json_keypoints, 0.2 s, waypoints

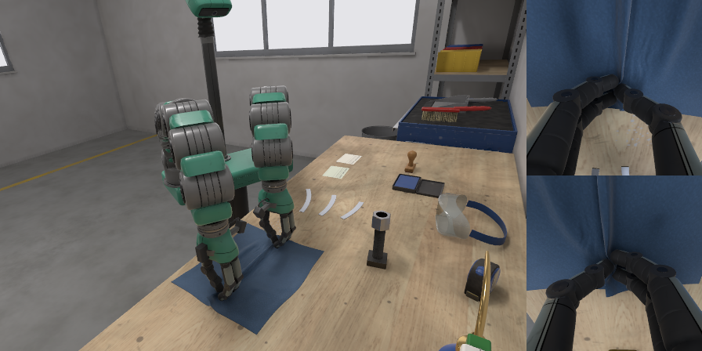R 794 -376 918, 1 0 -100, 92 39 1, 0, tips 0 -9 146, 12 4 148, -12 4 148. L 716 -187 918, 1 0 -100, -92 -38 -1, 0, tips 0 8 146, 12 -4 147, -12 -4 147. Camera 1289 -544 1400, -79 45 -41, 52 85 -6
{"right": {"points": [792.3, -376.7, 1038.2, 784.8, -380.2, 918.1, 803.2, -372.4, 918.4], "thumb": [0.0, -9.0, 146.3], "index": [11.5, 4.1, 147.5], "middle": [-11.5, 4.4, 147.6]}, "left": {"points": [714.4, -186.8, 1038.0, 706.8, -190.5, 917.9, 725.3, -182.8, 918.2], "thumb": [0.0, 8.3, 146.2], "index": [11.5, -3.6, 147.4], "middle": [-11.5, -4.0, 147.4]}}

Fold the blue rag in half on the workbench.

{"right": {"points": [797.5, -368.3, 1058.2, 790.0, -371.7, 938.1, 808.4, -363.9, 938.4], "thumb": [0.0, 5.9, 139.5], "index": [11.5, -7.6, 141.8], "middle": [-11.5, -7.4, 141.9]}, "left": {"points": [727.7, -183.9, 1058.0, 720.1, -187.4, 937.8, 739.5, -179.3, 938.2], "thumb": [0.0, -5.7, 139.5], "index": [11.5, 7.9, 141.9], "middle": [-11.5, 7.5, 141.9]}}
